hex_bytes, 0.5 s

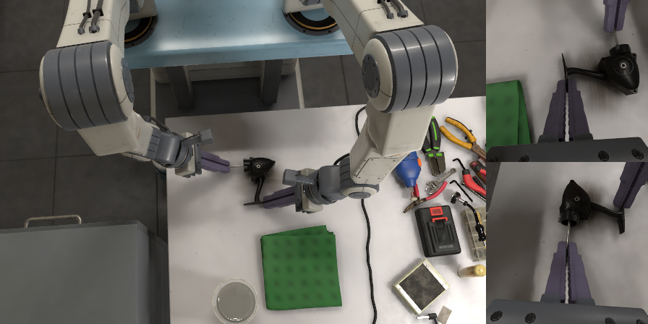R -42 959 294, 59 81 5, 8 0 -100, 3. L 57 962 214, -60 80 -1, -2 0 100, 3. Camera 980, 0 95 30, 100 0 0

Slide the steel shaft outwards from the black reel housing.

7A97F87C17F680380EB347FF804802800800800FFF
